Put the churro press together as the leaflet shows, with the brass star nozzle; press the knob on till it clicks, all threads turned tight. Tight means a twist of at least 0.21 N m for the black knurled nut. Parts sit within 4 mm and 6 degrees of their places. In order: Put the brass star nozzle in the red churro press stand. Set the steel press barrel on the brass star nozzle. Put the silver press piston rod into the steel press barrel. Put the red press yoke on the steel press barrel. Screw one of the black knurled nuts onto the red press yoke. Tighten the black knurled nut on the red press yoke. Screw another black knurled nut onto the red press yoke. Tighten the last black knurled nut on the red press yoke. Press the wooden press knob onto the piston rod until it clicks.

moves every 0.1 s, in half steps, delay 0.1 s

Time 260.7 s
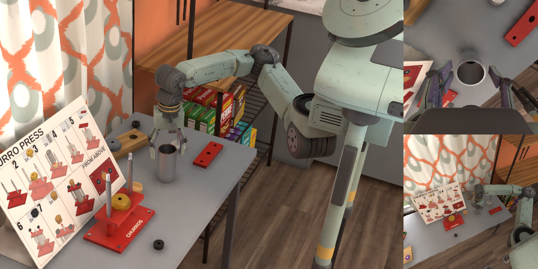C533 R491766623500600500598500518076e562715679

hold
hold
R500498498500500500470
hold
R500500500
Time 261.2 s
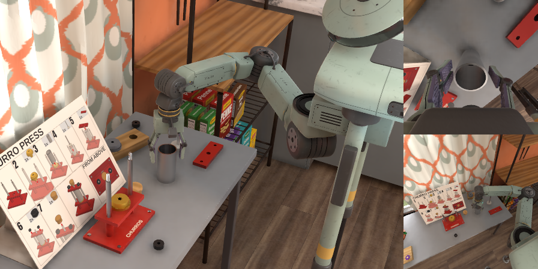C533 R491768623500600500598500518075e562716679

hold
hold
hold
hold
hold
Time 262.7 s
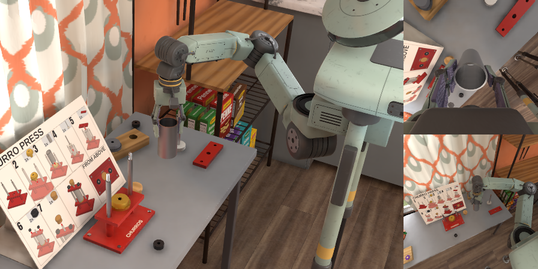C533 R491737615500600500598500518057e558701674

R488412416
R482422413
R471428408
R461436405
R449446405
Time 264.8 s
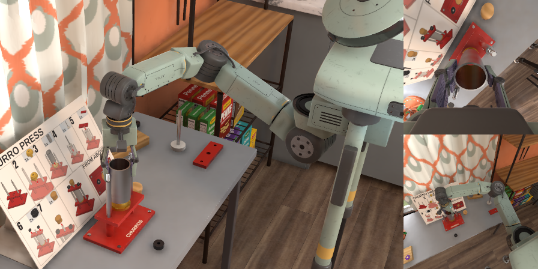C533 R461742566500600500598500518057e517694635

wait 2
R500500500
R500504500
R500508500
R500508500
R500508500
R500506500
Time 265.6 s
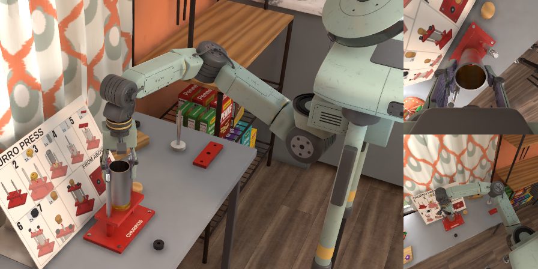C533 R461744566500600500598500518057e517695635

R500506500
R502506500
R502508500
R500508500
R500506500
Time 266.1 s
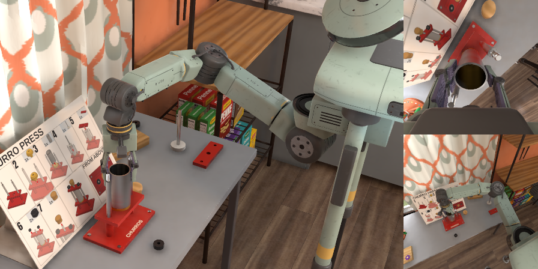C533 R461747566500600500598500518057e517696636

hold
R500498500
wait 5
R500500500500500500510
hold
hold
hold
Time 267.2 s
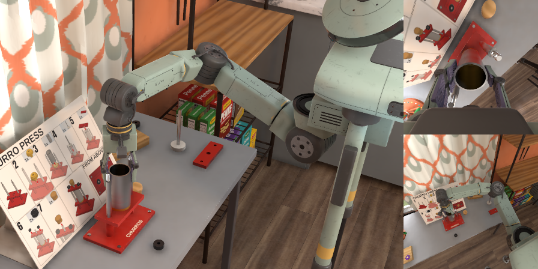C533 R461747566500600500598500518060e517696636

hold
hold
R500472500
R500444500
R500418500
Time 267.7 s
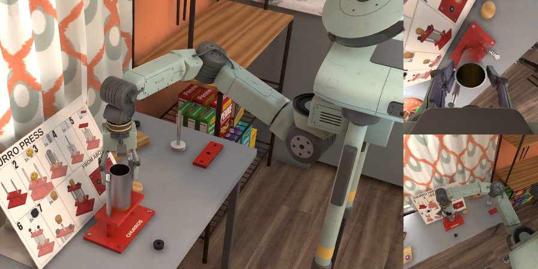C533 R461743566500600500598500518067e517695636

R502416502
R506430515
R514458534500498500463
R524478565
R534492587
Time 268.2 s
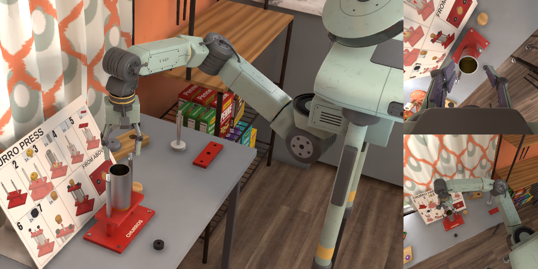C533 R463727570499600500598501519064e520688635

R540498602
R540502605
R540506604
R542508606
R540508604
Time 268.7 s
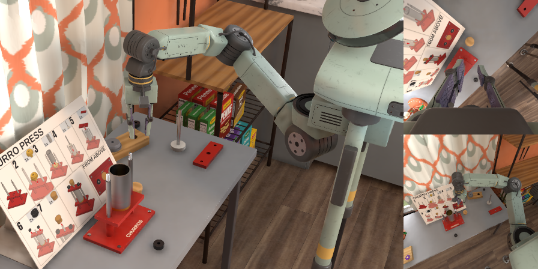C533 R473727596499600500598501519030e535689654

R540510604
R540512604
R540514604
R540514602
R540516604
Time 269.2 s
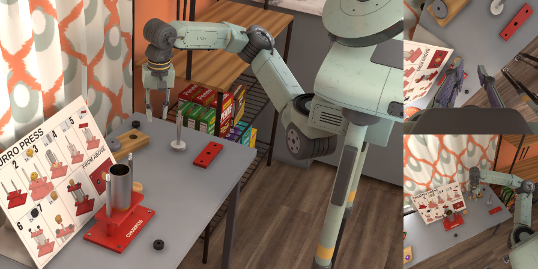C533 R483730622499600500598501519030e554695670

R540518605e583504530
R540520604e586492522
R540522602e580502520
R540526602
R537532595e565510512
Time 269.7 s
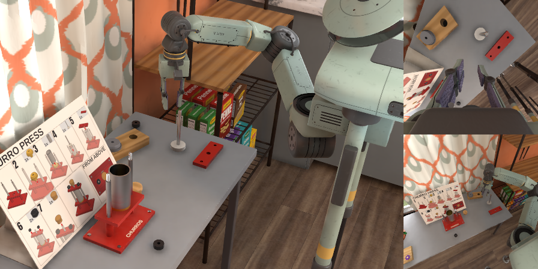C533 R494735649499600500598501519030e574698678

R534536587e562498505
R525534559e544500503
R514532536
R506522517
hold
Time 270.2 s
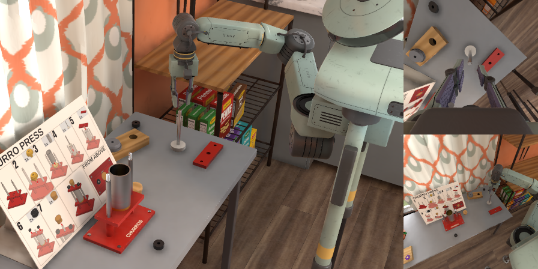C533 R500743665500600500598500519030e587700680

hold
hold
hold
R496520498
R495540495
R494558497
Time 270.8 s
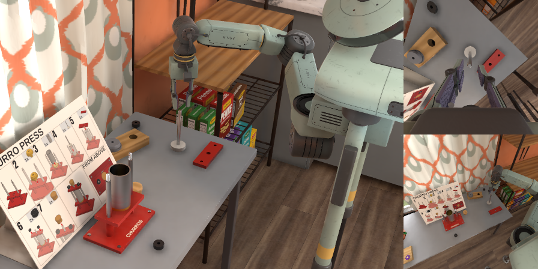C533 R500746665500600500598500519030e588701680

R498562500
R500552500
R500538500
R500520500
hold
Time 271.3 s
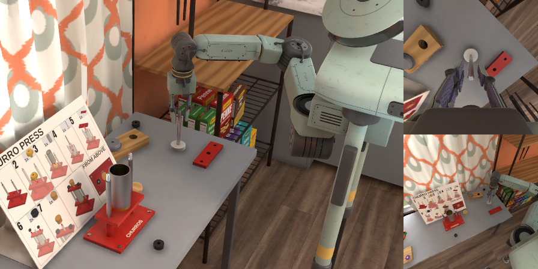C533 R499759665500600500598500519030e588708682

hold
R500500500500500500470
R500500500
hold
hold
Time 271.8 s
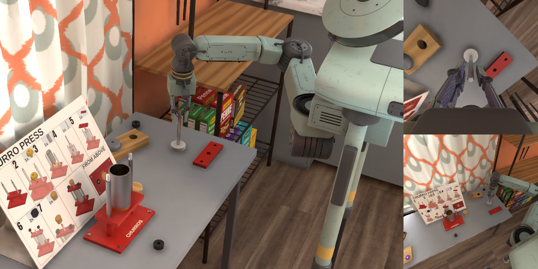C533 R499759665500600500598500519020e588708682

hold
hold
hold
hold
hold
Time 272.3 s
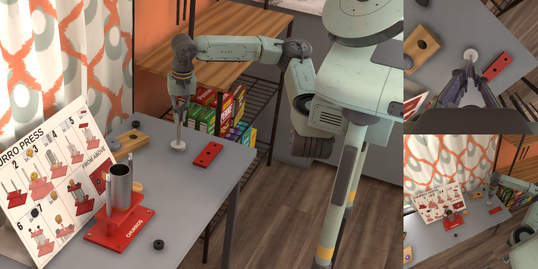C533 R499759665500600500598500519010e588708682

hold
R500470500
R500438498
R495408489500502500500
R490396479
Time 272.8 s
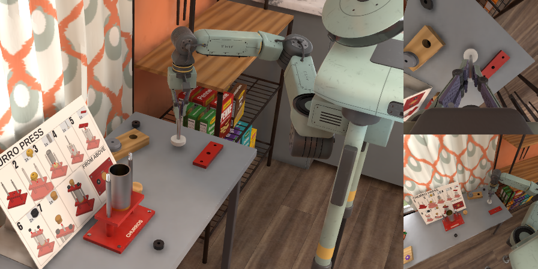C533 R499751665500600500598500519009e587706681

R485396460
R478404445
R472414430
R469422420
R466432411500502500500
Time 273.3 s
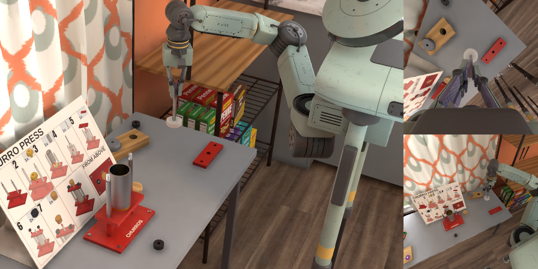C533 R494727652500600500598500518009e579692676

R465438407
R463448407
R461450403e430472461
R462456401e424486463
R462460399
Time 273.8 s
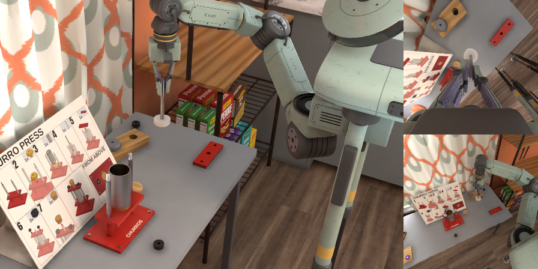C533 R485712628500600500599500517009e563682667

R462466399
R460468396500502500500e420494444
R458472394e419500440
R458478394
R458480394
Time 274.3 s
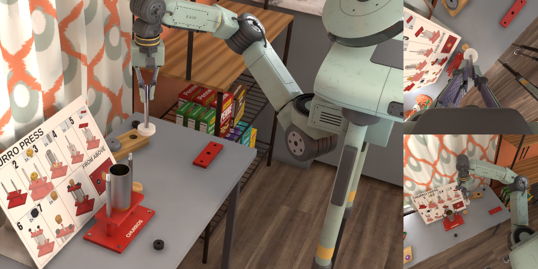C533 R475704602501600500599499516009e543679653

R461482393
R459490392
R458496394498502502500
R463508407
R469520422
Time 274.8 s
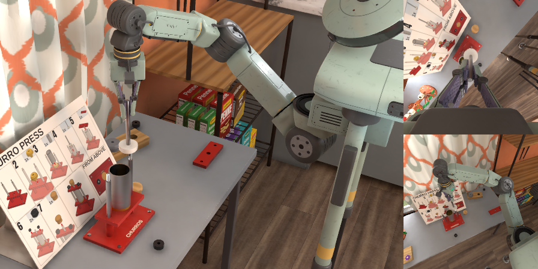C533 R465701574501600500599499515009e527676632

R481534453
R492538481
R498526498
R500510502
hold
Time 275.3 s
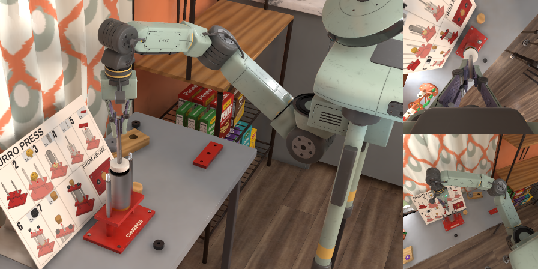C533 R461709566500600500599500515009e521679625

hold
hold
R500500500
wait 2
R500502500
R500504502
R498508502
R498508500
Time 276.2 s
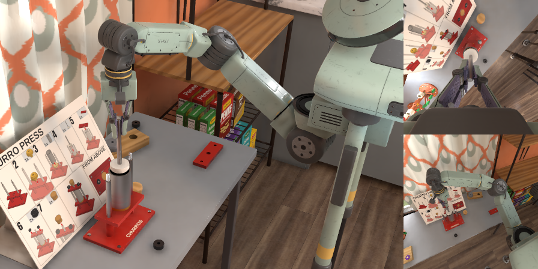C533 R461709566500600500599500515009e521679626

R500510500
R502508500
R500508500
R500508500
R500510500
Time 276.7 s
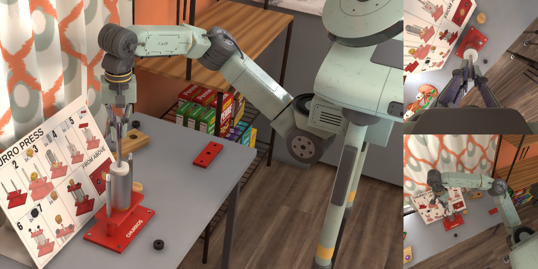C533 R461712566500600499599500515009e521680627

R500510500
R500508500
hold
hold
hold
R500520500
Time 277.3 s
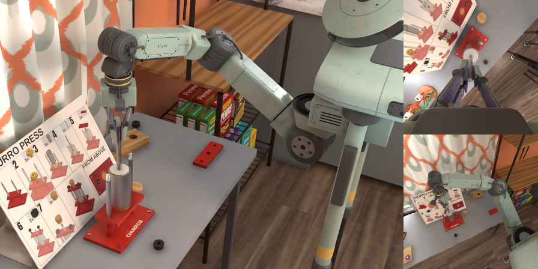C533 R461714566500600500599500515009e521681628

R500542500
R500560500
R500564500
R500562500
R500558500
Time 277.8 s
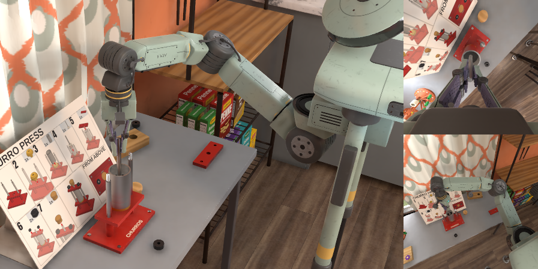C533 R461724566500600500599500515009e520685631

R500542500
R500528500
R502512500
hold
hold
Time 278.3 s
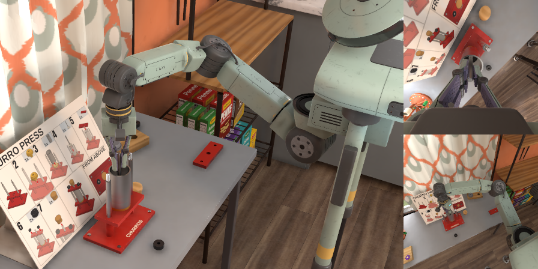C533 R461735566500600500599500515009e519689634

hold
R500500500502500500511
hold
hold
hold
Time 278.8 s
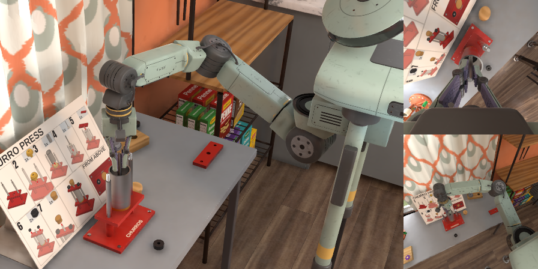C533 R461735566500600500599500515009e519689634

hold
hold
hold
hold
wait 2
R500472500
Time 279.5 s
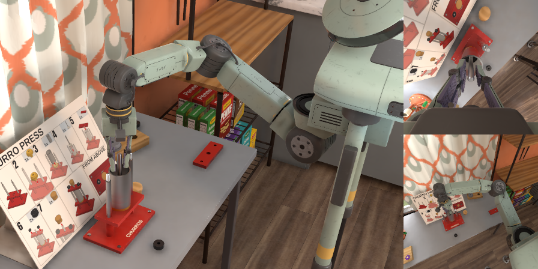C533 R461735566500600500599500515021e519689634

R500444500
R502422502500502500500
R507424509500506500540
R522448531500510500540e522484521
R540478555500512500540e526510555
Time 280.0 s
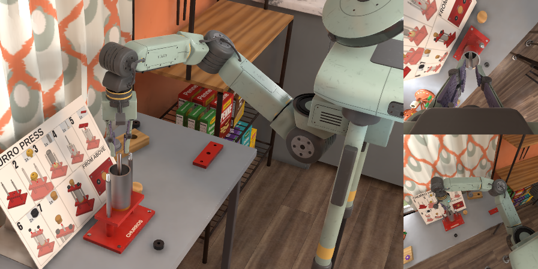C533 R462721567500600500599500513022e521684631

R551508577500512500539e539524581
R558524586500514500500
R560536586500514498500
R562542586500514498500
R560548586500514498500
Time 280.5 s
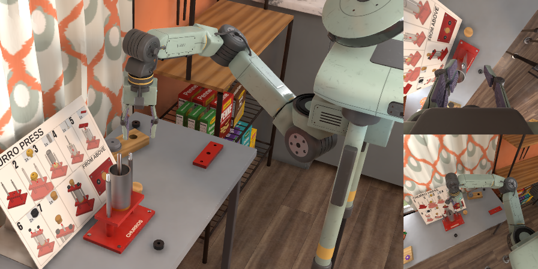C533 R474722585499600500600501502061e532687650

R560550586500514498500
R558550584500512498500
R557552581500514498500e585522561
R559556582500514498500e594520556
R559556582500514498500e593526549
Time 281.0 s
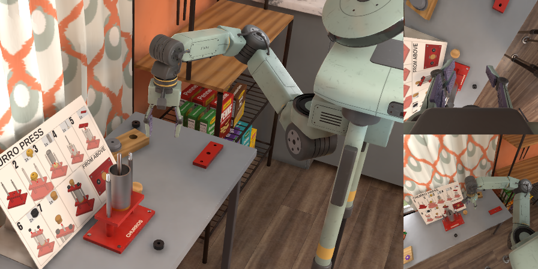C533 R489735606499600500599501490066e552694668

R557558581500514500500
R555556579500514500500
R555558577500512498500
R553560577500512498500
R555564579500514498500
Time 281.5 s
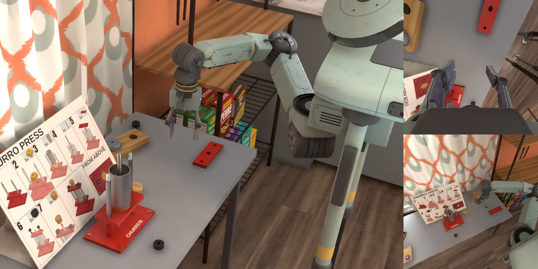C533 R504749627499600500598500478066e576703680

R553562575500514500500
R553564575502514500500
R550564572502514500500
R548568568500514498500
R543566560500514498500
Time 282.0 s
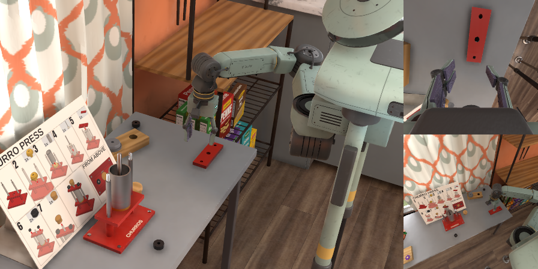C533 R517766646499600500594501466066e600715683

R531558544500514500500
R517544526502512500500
R507524511
hold
R500500500
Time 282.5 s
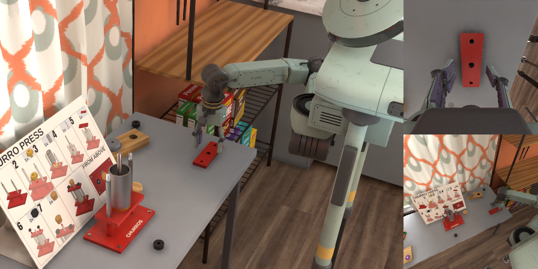C533 R524779656500600500590500457066e611722682

hold
hold
R500514500
R502528498
R502532498
R500524498
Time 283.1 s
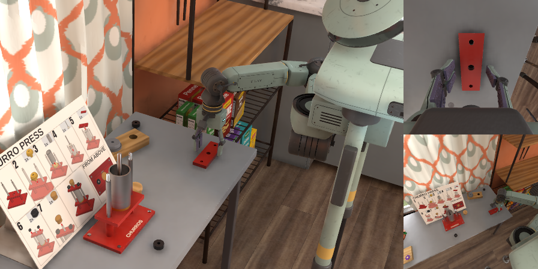C533 R525783656500600500590500457066e611724682

R500514498
R500506498
hold
R500500500500500500470
hold
hold
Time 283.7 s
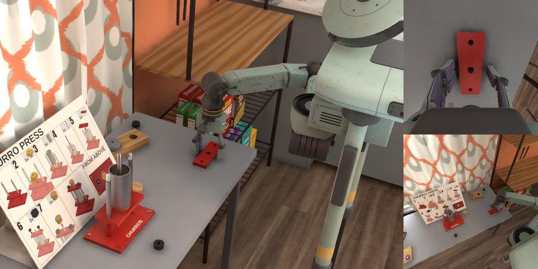C533 R525785656500600500590500457066e611725682

hold
hold
hold
hold
hold
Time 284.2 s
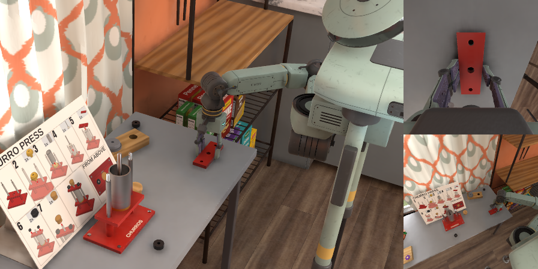C533 R525785656500600500590500457048e611725682

hold
hold
R497472496
R491444489
R479420471
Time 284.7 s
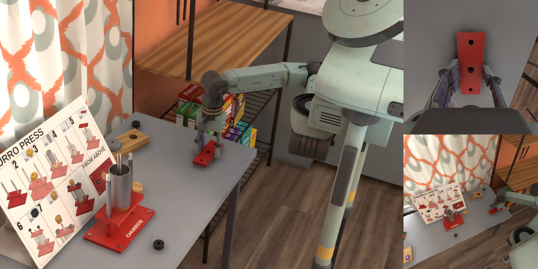C533 R524782655500600500590500457048e611725682

R468416452
R455418438
R452424434
R448426427
R448430427
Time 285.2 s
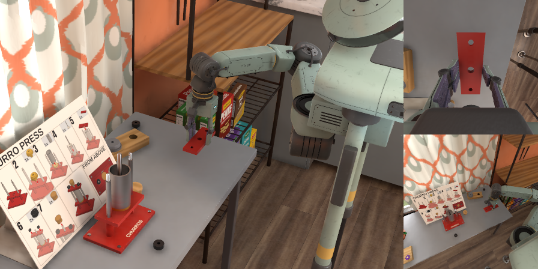C533 R515762642500600501590500457048e596712683

R447432425
R447436423
R445438421
R443438421
R443440421
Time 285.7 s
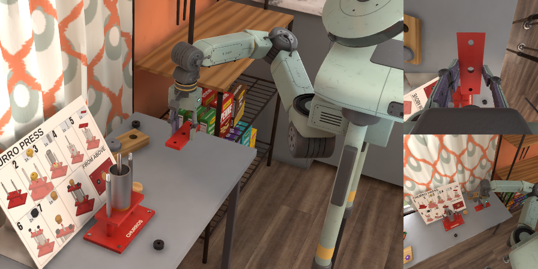C533 R501745622501600501590500457048e573699678

R443442419
R443444419
R443446419
R443448419e416484444
R443450419e410500441
